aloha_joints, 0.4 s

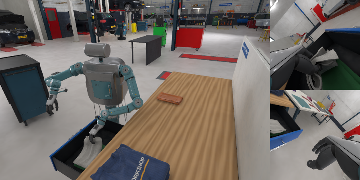R joints 59 59 -49 127 46 -84 56, 493 -256 933, 0 0 -100, 100 0 0, 36, tips 15 21 125, 21 72 125, 4 73 125. L joints 45 31 -65 98 1 -55 60, 558 104 753, 26 -5 -96, -94 20 -27, 3, tips 21 -36 125, 21 -55 126, 2 -52 124. Torso joints 262. Base. Camera 1293 662 1623, -86 -25 -45, -27 96 -3
[0.777, 0.538, -1.130, 1.710, 0.013, -0.952, 1.053, 0.03, 0.021, -0.036, 0.125, 0.021, -0.055, 0.126, 0.002, -0.052, 0.124, 1.030, 1.032, -0.857, 2.212, 0.798, -1.474, 0.979, 0.37, 0.015, 0.021, 0.125, 0.021, 0.072, 0.125, 0.004, 0.073, 0.125, 0.262, 0.000, 0.000, 0.000]

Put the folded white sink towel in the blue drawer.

[0.698, 0.542, -1.171, 1.650, -0.057, -0.878, 1.110, 0.00, 0.021, -0.075, 0.104, 0.019, -0.029, 0.112, 0.005, -0.042, 0.118, 1.031, 1.032, -0.857, 2.212, 0.797, -1.475, 0.979, 0.38, 0.015, 0.021, 0.124, 0.021, 0.072, 0.125, 0.004, 0.073, 0.125, 0.262, 0.000, 0.000, 0.000]
